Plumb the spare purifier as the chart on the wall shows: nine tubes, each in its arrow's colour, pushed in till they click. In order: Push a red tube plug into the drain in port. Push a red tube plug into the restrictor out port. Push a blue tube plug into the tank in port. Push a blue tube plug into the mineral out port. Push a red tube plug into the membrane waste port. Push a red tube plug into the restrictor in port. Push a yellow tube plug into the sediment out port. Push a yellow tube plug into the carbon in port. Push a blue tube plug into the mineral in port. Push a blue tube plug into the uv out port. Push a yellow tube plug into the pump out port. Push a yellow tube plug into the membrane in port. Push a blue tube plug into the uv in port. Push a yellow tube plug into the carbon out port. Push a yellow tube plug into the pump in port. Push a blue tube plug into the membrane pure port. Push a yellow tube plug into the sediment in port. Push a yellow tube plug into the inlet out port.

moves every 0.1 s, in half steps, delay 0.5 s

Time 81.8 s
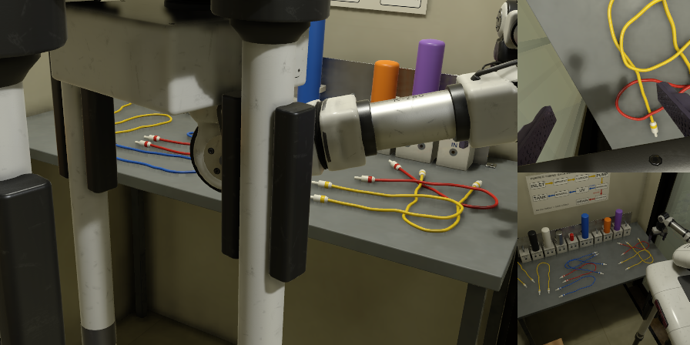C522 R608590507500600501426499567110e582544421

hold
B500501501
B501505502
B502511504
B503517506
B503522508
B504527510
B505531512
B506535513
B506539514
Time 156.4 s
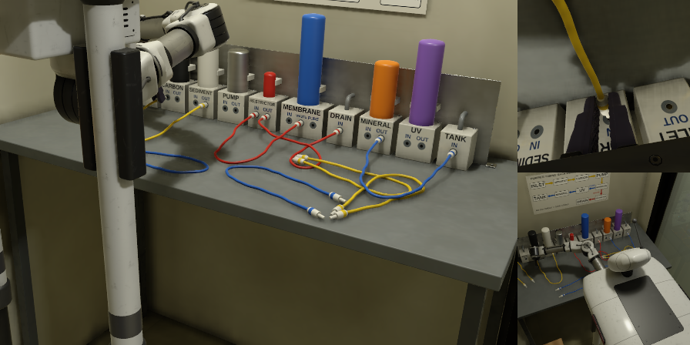C522 R434613671525587543414500551012e472549574

R506500510
R508500514
R510500517
R514500524
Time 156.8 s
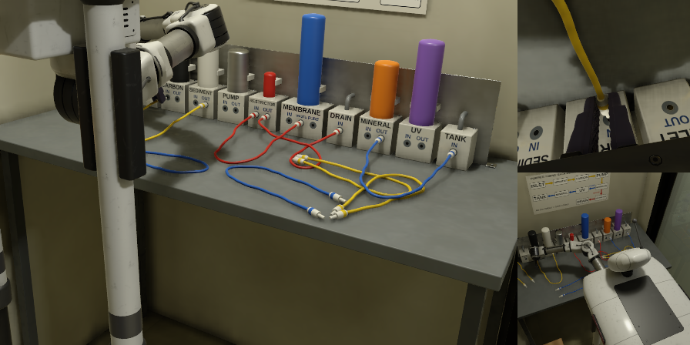C522 R434613672525587543414500551012e472549574

R518500531e487502505
R520502533
R523500535
hold
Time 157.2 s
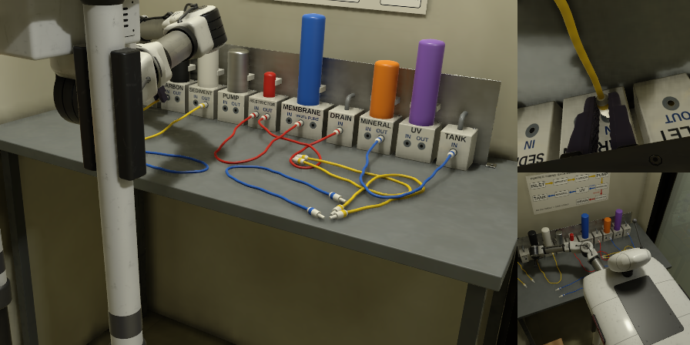C522 R436613674525587542414500551012e471550575

R516500527
R506500510
R498500497
R498500492
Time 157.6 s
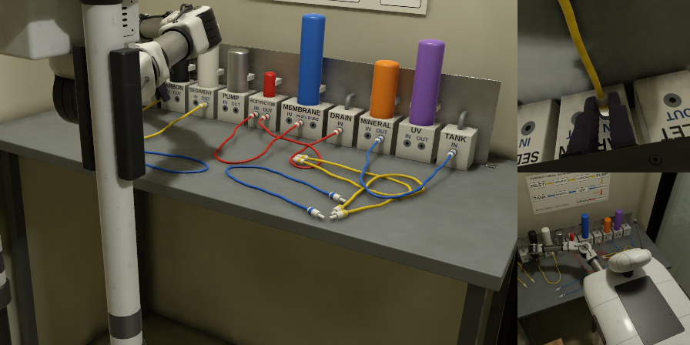C522 R437613676525589539415501552012e468551576

hold
hold
R499500494497500499513
hold
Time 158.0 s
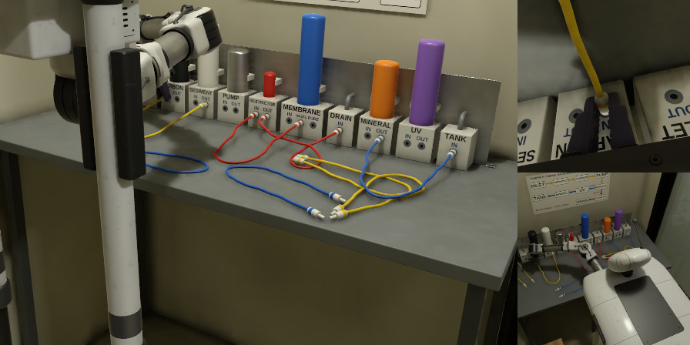C522 R437613677525587542414500552012e469551576

hold
hold
R501496497
R503486486500504500500
R510474471500510500500
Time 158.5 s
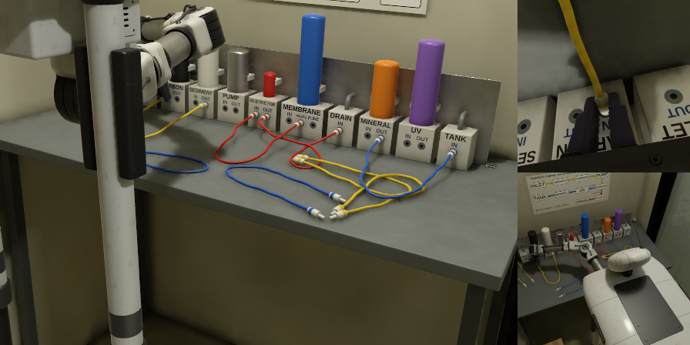C522 R437613677526586544414500551012e470551575

R531470442500520500500e539462472
R551476418500530500505e555456460
R570488400500538500500e566460451
R577496391500542500500e569464445
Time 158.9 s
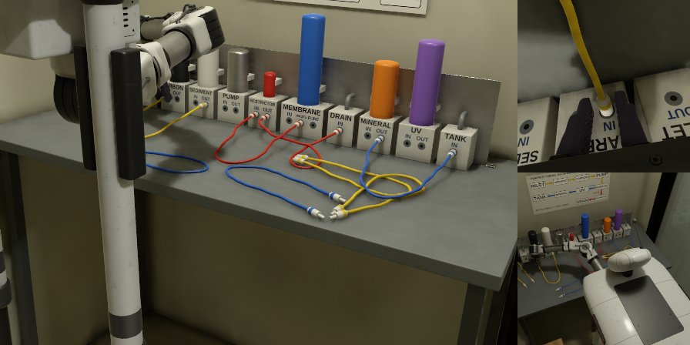C522 R437613676526587543414500551025e470551575

R581500386500544500500e567470441
R581500386498544501500e572496441
R581500386498546501500e571506439
R581500386498546501500e563496434
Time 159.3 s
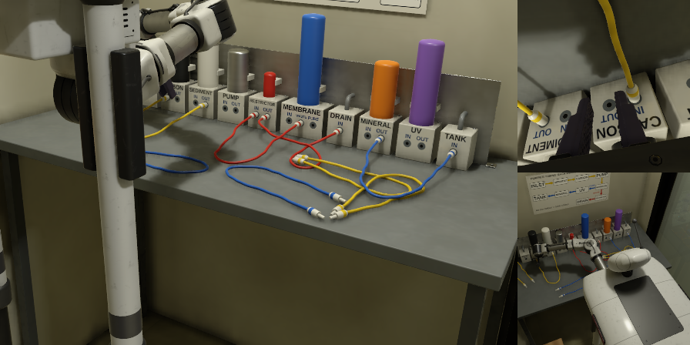C522 R445607662532586539424500565025e481542567

R581500386500546500500e556484429
R583500385500544500500e553484424
R583500385497544499500e547484423
R583502385497546499500e544486418
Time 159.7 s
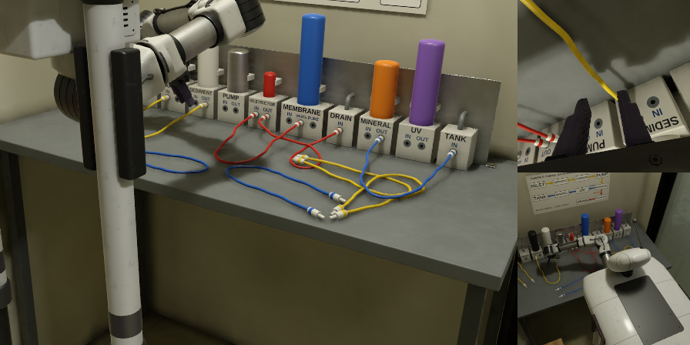C522 R461607639542587527447500585030e496539554

R581500386500546500500e539486414
R581500386500546500500e539486405
R581500386498544501500e534488401
R581500386498544501500e527490397
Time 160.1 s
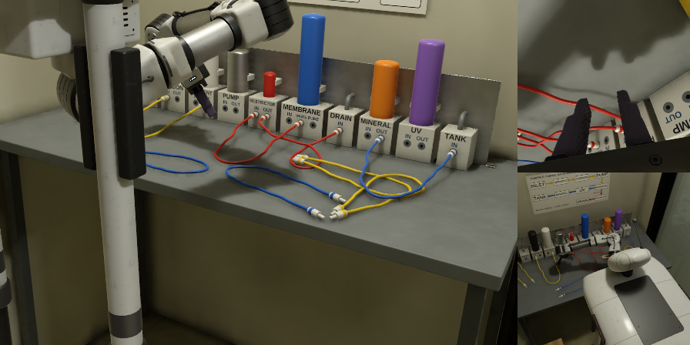C522 R476607618548586515472499596030e505537543

R581500386500546500500e520490397
R582500388500546500500e514490394
R580500389498544501500e507492395
R579500387497544499500e501494397
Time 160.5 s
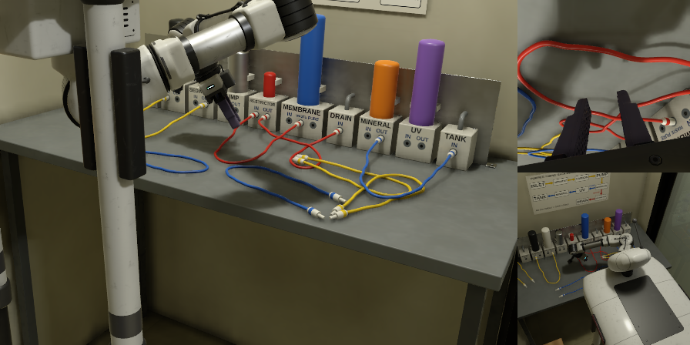C522 R495607591550587496508499600030e516533519

R579500387499544498500e495496398
R579500390500542500500e488496402
R575500395500540500500e484498411
R566502407499536498500e485500428
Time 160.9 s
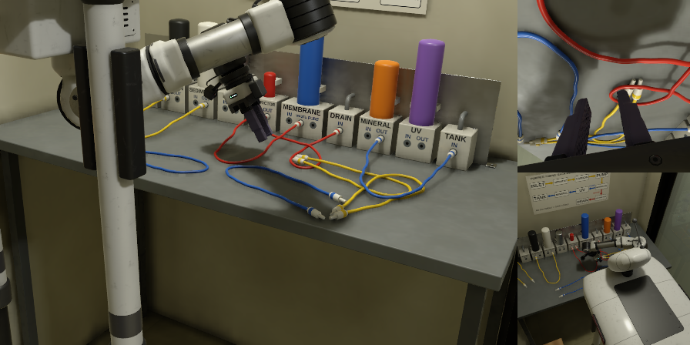C522 R512607568546587481540500592030e519531496

R549508434499526498500e490504452
R529512459500514500500e494506474
R513508483500506500500
hold
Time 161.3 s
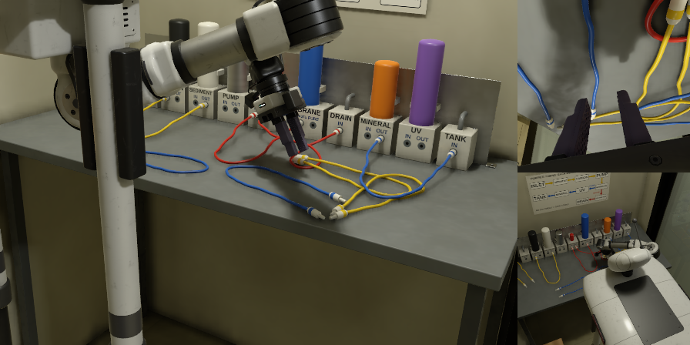C522 R528607544537587467566500575030e517530476

hold
hold
R509522483496506498496
R517542469493512497500
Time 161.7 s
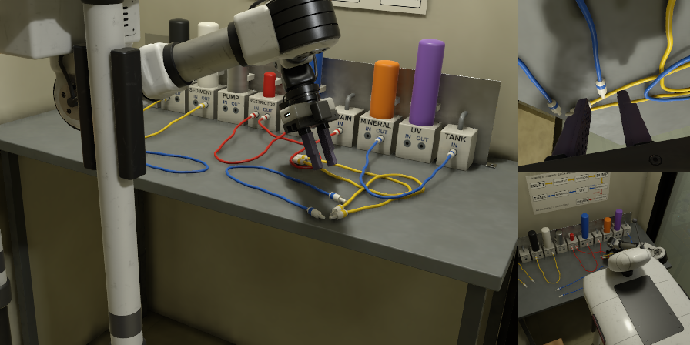C522 R537609532532587462577500564030e515531469

R517550469493512497500
R513546478496506498500
R508538486
R505526492
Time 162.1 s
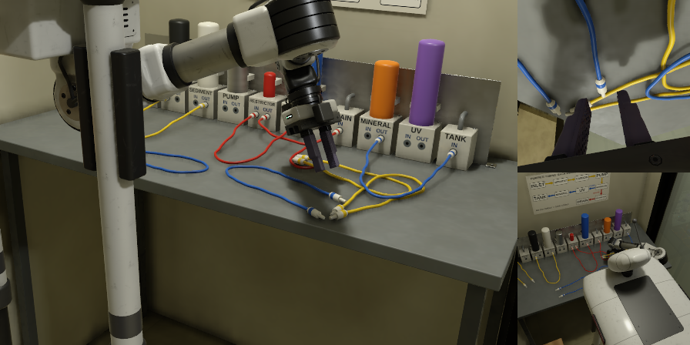C522 R538610531532586460578500562030e515532468

R502514496
Re500496504
hold
R500502500500500500474
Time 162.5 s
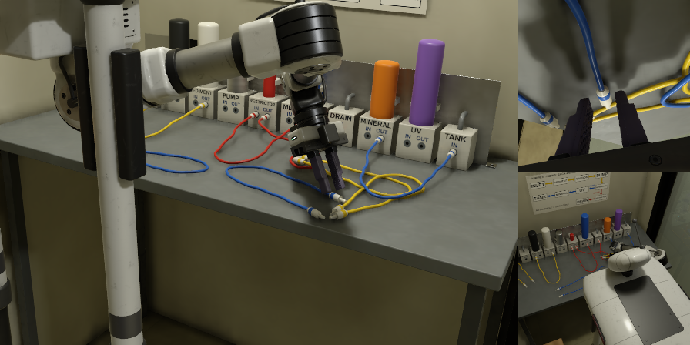C522 R541620525531584456582501557026e517537468

hold
hold
hold
hold
